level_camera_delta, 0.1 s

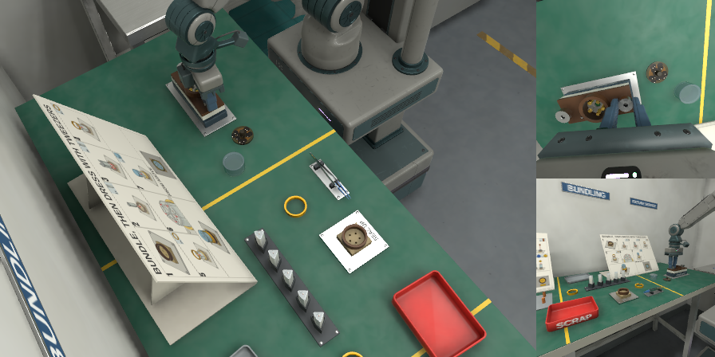R -169 910 726, 0 100 0, 44 0 -90, 25. Camera 980, -4 86 50, 100 5 0

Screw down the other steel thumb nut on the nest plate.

R500499500499517500496
